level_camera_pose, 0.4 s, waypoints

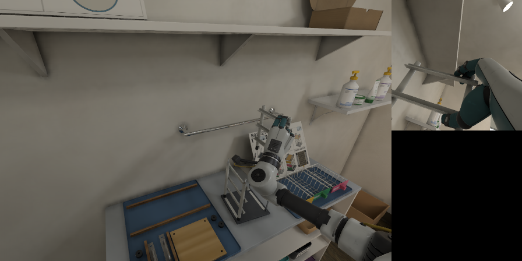R 316 303 605, 57 7 82, 8 -100 4, 70, tips 15 4 124, 24 94 125, 6 86 125, -10 43 56, -22 42 51. Base. Head -33 26. Camera 734, 0 45 89, 100 -1 0
R579576401557507582508400504070t500500500i500500500m500500500r500500500l500500500 B500500500 E500500

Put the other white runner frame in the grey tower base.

R579580401559508581509400504055t503528497i498483500m499493499
